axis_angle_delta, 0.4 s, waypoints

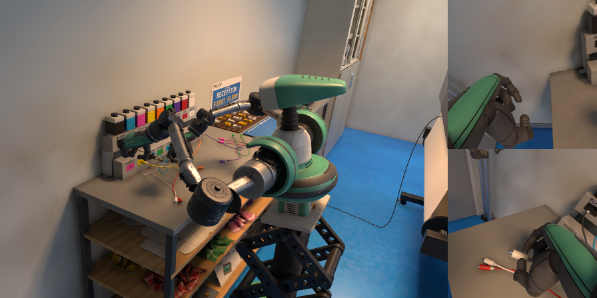R 449 117 130, -24 31 -92, 79 61 1, 0, tips 18 36 106, 18 58 107, 7 45 62, -10 43 55, -22 42 51. L 490 339 224, 24 -12 -96, -89 -41 -17, 13, tips 17 -27 107, 17 -67 108, 6 -44 74, -10 -40 66, -21 -39 60. Base. Camera -269 1195 756, 40 -83 -39, -88 -47 9

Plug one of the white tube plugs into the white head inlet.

right position: 2.0 -10.2 1.7; rotation: -0.01 0.02 -1.00 23.5; gripper: 0.0; thumb: 0.4 2.6 -1.9; index: 0.6 -2.4 -1.9; middle: 0.0 0.1 -0.1; ring: 0.0 0.0 0.0; little: 0.0 0.0 0.0
left position: 0.0 0.0 0.0; rotation: 0.92 -0.11 0.38 0.1; gripper: 1.3; thumb: 0.0 0.1 0.0; index: 0.0 0.0 0.0; middle: 0.0 0.0 0.0; ring: 0.0 0.0 -0.1; little: 0.1 0.0 -0.1
base: 0.0 0.0 0.0
